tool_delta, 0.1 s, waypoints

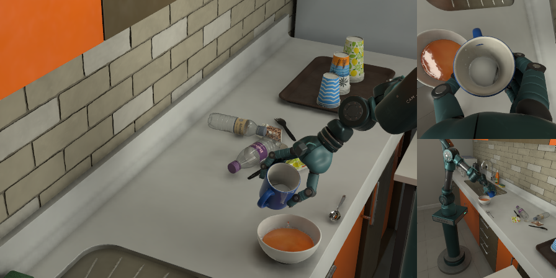R 179 892 1378, -66 75 -5, -57 -46 68, 70, tips 0 -48 144, 35 36 146, 12 41 146, -12 40 147, -35 32 146. Camera 1042, 0 49 87, 100 -1 0

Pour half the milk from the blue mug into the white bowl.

R526543539496500534486t500526496i500491499m500487498r500487498l500495499
